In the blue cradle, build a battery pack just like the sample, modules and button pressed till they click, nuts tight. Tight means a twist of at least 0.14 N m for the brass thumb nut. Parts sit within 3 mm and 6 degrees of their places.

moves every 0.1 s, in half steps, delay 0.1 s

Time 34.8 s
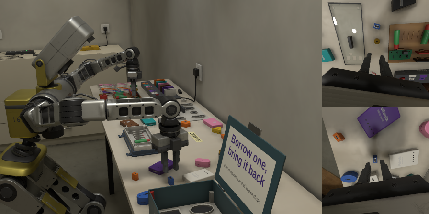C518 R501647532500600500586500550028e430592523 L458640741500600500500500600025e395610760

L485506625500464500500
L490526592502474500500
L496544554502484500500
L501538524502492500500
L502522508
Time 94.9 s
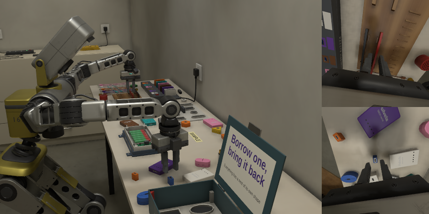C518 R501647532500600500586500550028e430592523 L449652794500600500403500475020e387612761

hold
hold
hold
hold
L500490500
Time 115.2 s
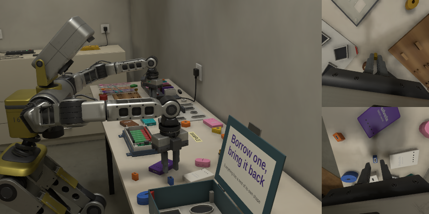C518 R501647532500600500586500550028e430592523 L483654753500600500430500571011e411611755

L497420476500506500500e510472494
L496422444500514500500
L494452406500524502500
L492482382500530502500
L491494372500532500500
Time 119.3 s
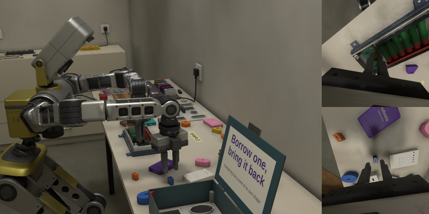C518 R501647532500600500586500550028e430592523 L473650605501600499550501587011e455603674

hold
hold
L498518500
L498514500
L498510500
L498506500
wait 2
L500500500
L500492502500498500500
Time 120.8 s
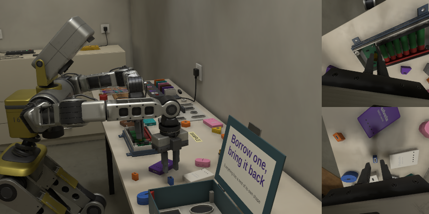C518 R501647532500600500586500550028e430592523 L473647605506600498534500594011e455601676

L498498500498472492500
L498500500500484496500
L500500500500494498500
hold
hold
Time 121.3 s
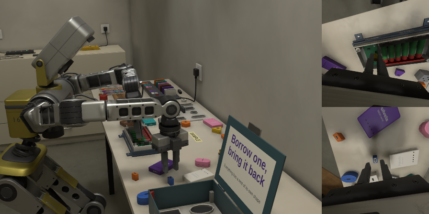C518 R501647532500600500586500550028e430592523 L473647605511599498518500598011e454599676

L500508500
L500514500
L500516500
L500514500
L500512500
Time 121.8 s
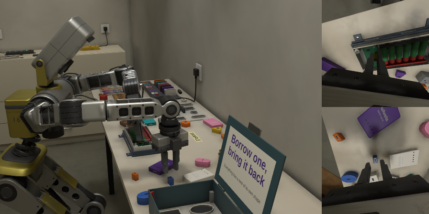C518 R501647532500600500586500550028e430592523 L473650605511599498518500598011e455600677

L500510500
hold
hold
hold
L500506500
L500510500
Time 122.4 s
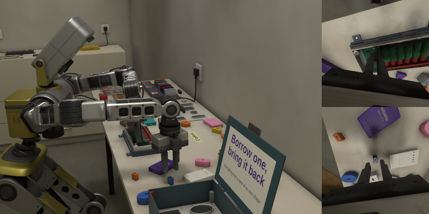C518 R501647532500600500586500550028e430592523 L473652605511599498518500598011e455601677

L500514500
L500516500
L500520500
L502520500
hold
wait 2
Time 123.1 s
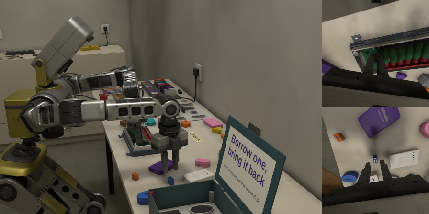C518 R501647532500600500586500550028e430592523 L473652605512599498518500598011e455602677

hold
L500514500
L500508500
L500504500
L500502500
L500500500
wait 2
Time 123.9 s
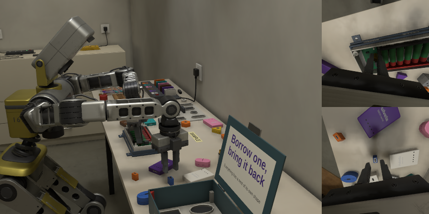C518 R501647532500600500586500550028e430592523 L473652605511599498518500598011e455602677

L500500500500500500510
L500500500500500500506
hold
hold
R500506500500504500500 L500490500
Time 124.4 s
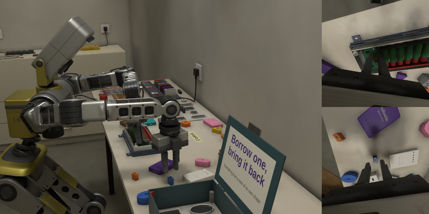C518 R501647532500600500586500550028e430592523 L473652605511599498518500598017e455602677

R498518500500512500500 L500474500
R498528500500516500500 L495458520498492500500
R498532500500510500500 L486452557498478502500
R500528500500504500500 L478460595498466504500e499478590
R500518498 L470482617496458504500e492486616
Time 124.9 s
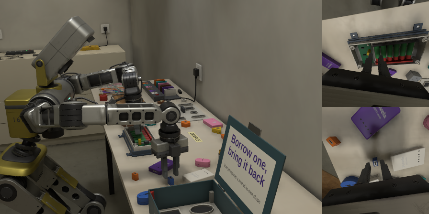C518 R501653532500600500590500543028e430594522 L471643613511599498507501600017e455598682

R500508500 L467496627496454504500
R500504500 L465502631496452506500
L465502631496450506511
R500500500 L465502631498450506500
L465502631498450506500
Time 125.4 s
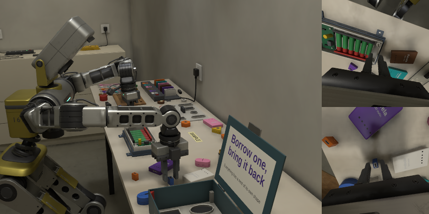C518 R501655531500600500591500542028e430595522 L462642647508600498464505593028e449598716

L465502631498450504500e418508615
L465500631500452504500
L465500631500452506500
L465502633498450506500
L467502633498450504500
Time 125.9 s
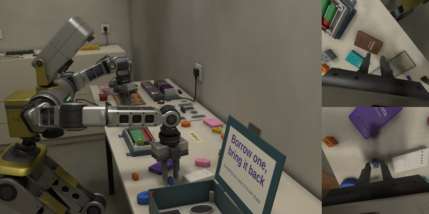C518 R501655532500600500591500543028e430595522 L452642683505600499426504568028e426602746

L465500631500452504500
L465500631502452506500
L465500631502450504500
L467502631500450504500
L470510615500458504500
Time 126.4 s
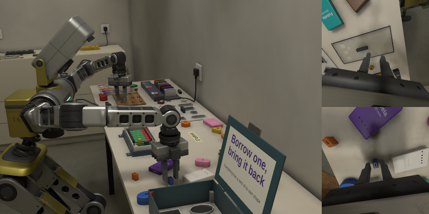C518 R501655532500600500591500543028e430595522 L443642718502600499404502527028e392610761

L477522587502468504500
L488526554502480502500e458514498
L495522524e480510499
L500512506e494504500
L500504500e498500500
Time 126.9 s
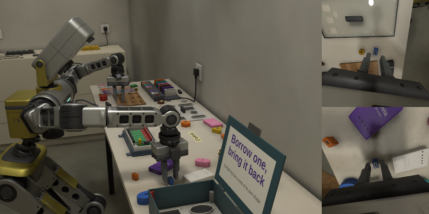C518 R501655532500600500591500543028e430595522 L439647735500600500400500507028e376614761

L500502498e500500500
Le500500500
hold
hold
R500500500500500500472
hold
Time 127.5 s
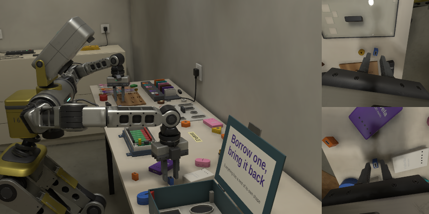C518 R501655532500600500591500543028e430595522 L439647734500600500400500507028e376614761

hold
hold
R500498500
R500484500
R500466502
R496436512
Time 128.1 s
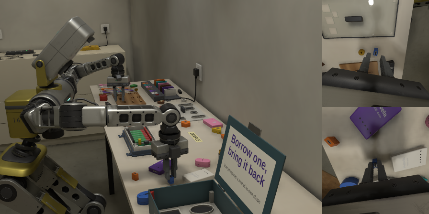C518 R501653532500600500591500542013e430595522 L439647734500600500400500507028e376614761

R493418528500502500500
R484434565500506500500e496462512
R478464599500508500500e501466514
R472486613500508500500e505474516
R471496619500508500500
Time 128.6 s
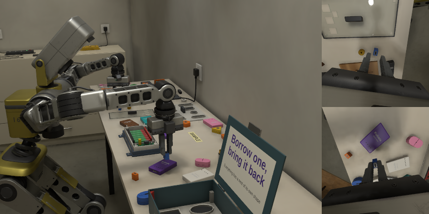C518 R497638548500600500592500538013e429587524 L439647734500600500400500507028e376614761

R471502619500508502500
R471500619502508502500
R471500619502510500500e524478541
R471500619502510500500e526474549
R473500619502508500500e528476557 Le502506500
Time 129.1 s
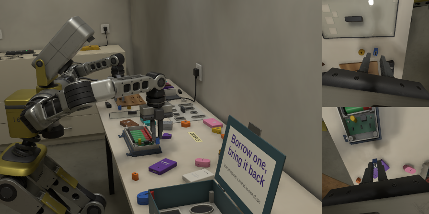C518 R489638581500600499595500531013e434581533 L439647734500600500400500507028e376614761

R474504611500508500500e528482559
R481520581500506500500e522494545
R488536547
R495532518
R500518504
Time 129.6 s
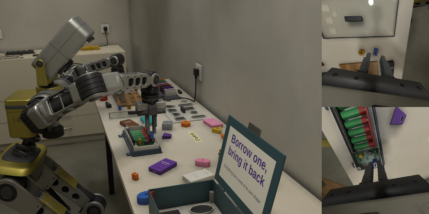C518 R484643602500600500597500526013e440578546 L439647734500600500400500507028e376615761

hold
hold
hold
R498504498500502500500
R496508496
R498518498
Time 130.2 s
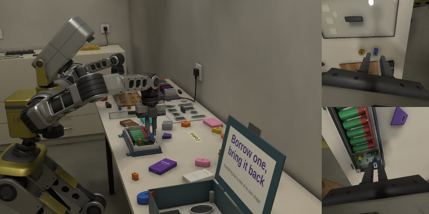C518 R484645602500600500597500525013e441579545 L439647734500600500400500507028e376615761

R500524500
R500524500
R500522500
R500520500
R500524500
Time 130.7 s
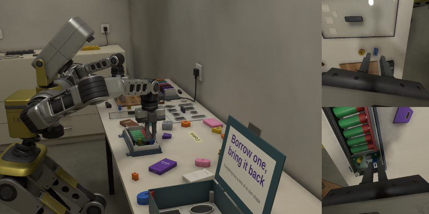C518 R484649602500600500597500525013e442581545 L439647734500600500400500507028e376615761

R500528498
R500528498
hold
hold
hold
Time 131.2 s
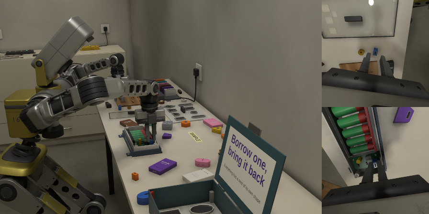C518 R484651602501600500597499525013e442582545 L439647734500600500400500507028e376615761

hold
R500514498
R500508498
R500506498
R500502498
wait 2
R500502500500500500510
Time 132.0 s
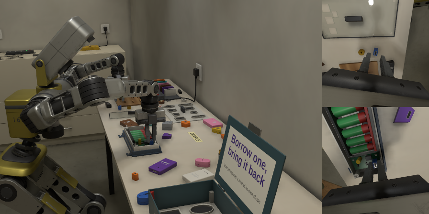C518 R484651602500600500597500525013e442582545 L439647734500600500400500507028e376615761

R500502500500500500505
hold
hold
R500490500 L500508500500498500500
R500472498 L500520500500494500500
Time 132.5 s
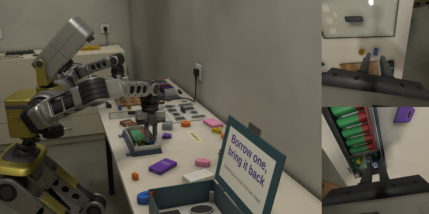C518 R484651602500600500597500525018e442582545 L439647734500600500400500507028e376615761

R495464474500494500500 L500530500500494500500
R485470431500484500500e462492445 L500532500500496500500
R478482393500474500500e445502418 L500526500
R473490377500470500500e436516408 L500516500
R473496371500470500500e431528411 L500508500
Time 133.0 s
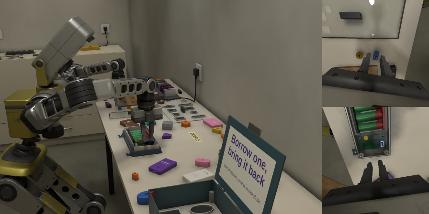C518 R480644585500600500592499538018e434581534 L439654734500600500400500503028e374615761

R473498369498468500500e427534419
R473496369498468502510e425538429
R473496369498468502500e426542439
R478504385498472500500e436542452
R483518415498480500500e453534468 L500500500
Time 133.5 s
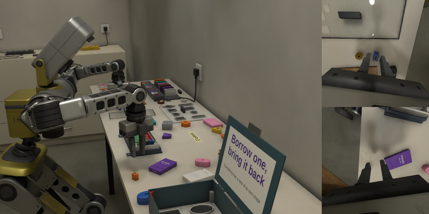C518 R473643550500600501577500564028e414590513 L439655734500600500400500503028e374615761

R490524448498488500500
R497520478
R500512494
hold
hold
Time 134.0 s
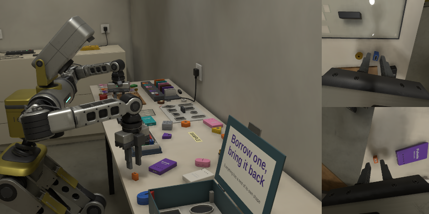C518 R471647541500600500572500569028e407596508 L439655734500600500400500503028e374615761

hold
L500500500500500500472
hold
hold
hold
L500490500
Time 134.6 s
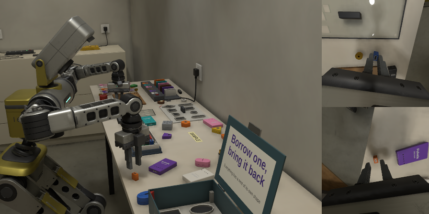C518 R471647541500600500572500569028e407596508 L439655734500600500400500503013e374615761

L500474500
L504448492500506500500
L507420474500516500500
L516422443500534500500
L528454405500556500500
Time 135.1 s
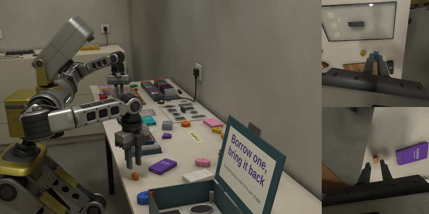C518 R471647541500600500572500569028e407596508 L440641730501600500401501512013e378614761

L535484381500572502500
L535496373500578502500
L535500373498578500500e617466464
L537502372498578500500e616466452
L537502372498578500500e618470435
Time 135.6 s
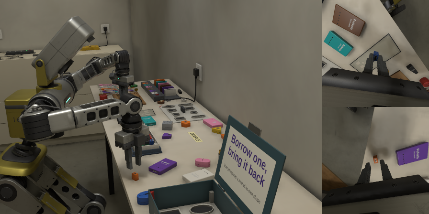C518 R471647541500600500572500569028e407596508 L449638698500600501431499572013e408606756

L537502372498578500500
L537500372498578498500
L537500372498578498500
L539500372498578500500
L539502372498578500500
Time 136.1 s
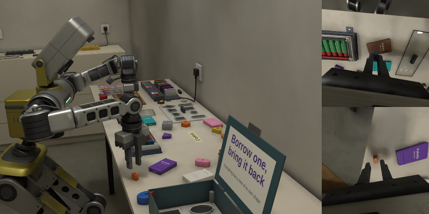C518 R471647541500600500572500569028e407596508 L459638664500600501497499600013e438600734

L539502372498578498500e560492382
L537500372498578498500e547492378
L539500372500578498500e535496375
L539502372500578498500e523500373
L539502374498578498500e511500371
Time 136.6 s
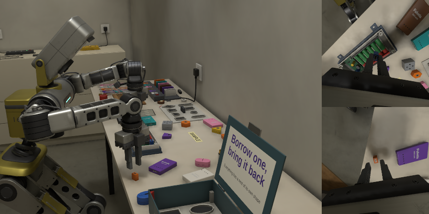C518 R471647541500600500572500569028e407596508 L469638629499600501565500576013e454598701

L541500374498578498500e497498368
L536512393498566498500e489506382
L525530423498546498500e489512416
L518534459498526498500
L511524486500510498500
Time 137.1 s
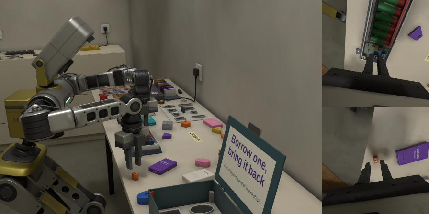C518 R471647541500600500572500569028e407596508 L477642601499600500596501526013e453600668

L504514498
L502506502
L502502502500500500500
hold
hold
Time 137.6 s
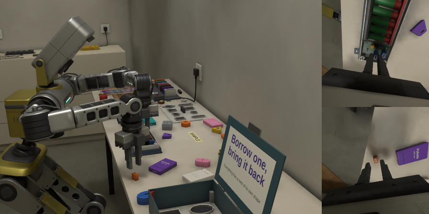C518 R471647541500600500572500569028e407596508 L477644601500600500597500525013e453601667

L500504500500502500500
L502510498
L502516498
L500518500
L500516502
L500512500
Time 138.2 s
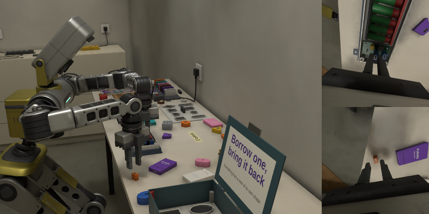C518 R471647541500600500572500569028e407596508 L477647600500600500597500524013e453603667

L500510500
L500510500
L500510500
hold
hold
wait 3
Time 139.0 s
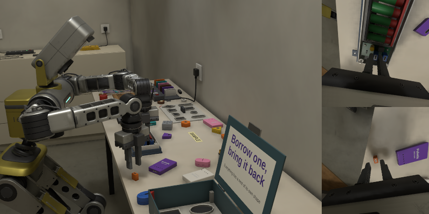C518 R471647541500600500572500569028e407596508 L477649600500600500597500524013e454604668

L502508500
L502508498
L500506498
L498506498
L498508500
hold
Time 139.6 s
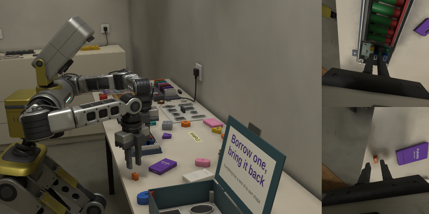C518 R471647541500600500572500569028e407596508 L477649600500600500597499524013e453604667

L498506502
hold
L500508502
L502508502
hold
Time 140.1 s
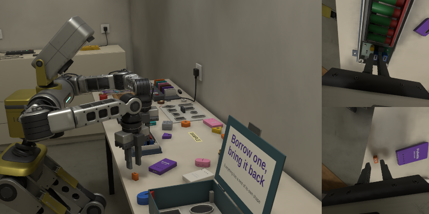C518 R471647541500600500572500569028e407596508 L477649600500600500597500524013e454604668

L504506500
L504508500
L504508498
L504508496
L502506496
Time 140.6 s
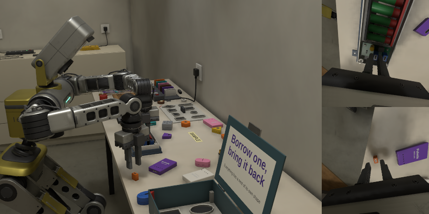C518 R471647541500600500572500569028e407596508 L478649600500600500597500524013e453604667

R502502500 L500506496
L500508494
L498506494
L496506496
L494508496
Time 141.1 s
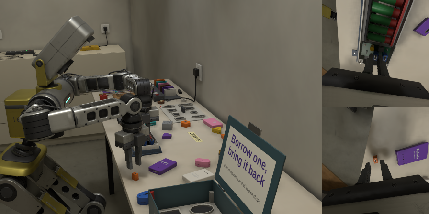C518 R471647541500600500572500569028e407596508 L478649600500600501597499525013e453604667

L492506498
hold
L496508502
L496508504
L496508506
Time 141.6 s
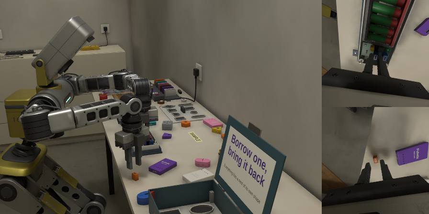C518 R471647541500600500572500569028e407596508 L477649600501600500597499524013e454604668

L498508506
L500508508
L502508508
L504508508
L506508508
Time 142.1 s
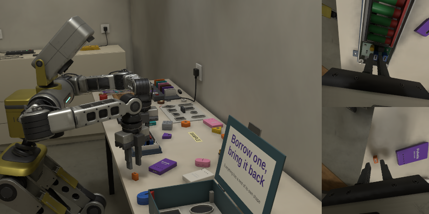C518 R471647541500600500572500569028e407596508 L477649601500600499597500524013e454604669

L508508508
L508508508
L508508506
L510508504
hold
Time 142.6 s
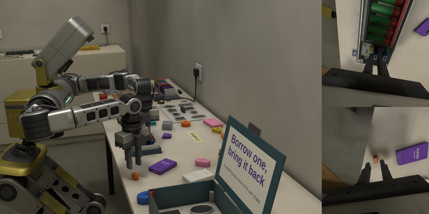C518 R471647541500600500572500569028e407596508 L478649601499600499597501524013e454604669

L508506502
L508508498
hold
hold
L506506500
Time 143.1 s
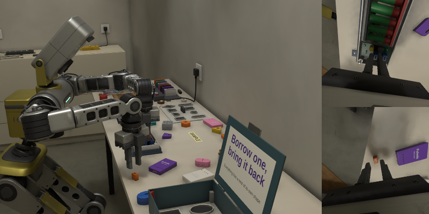C518 R471647541500600500572500569028e407596508 L478649601499600501597501524013e453604667

L504506502
L502506502
hold
L502508500
L502508498
L502508494
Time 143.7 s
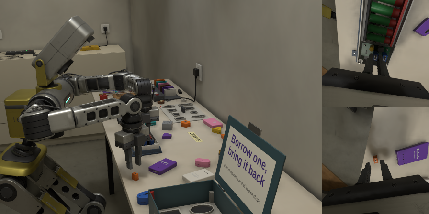C518 R471647541500600500572500569028e407596508 L478649601500600500597500524013e454604668

L500506494
L498506492
L496508492
L496506492
L494506494
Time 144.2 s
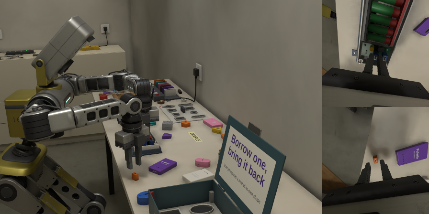C518 R471647541500600500572500569028e407596508 L478649600500600501597499525013e453604667

L492506496
L492506496
L492508498
L494508500
R500500500 L494506502
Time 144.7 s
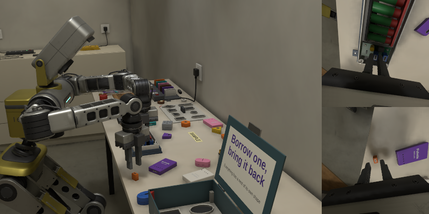C518 R471647541500600500572500569028e407596508 L477649600501600500597499525013e454604667

L494506500
L498508498
hold
L498508498500502502500
hold
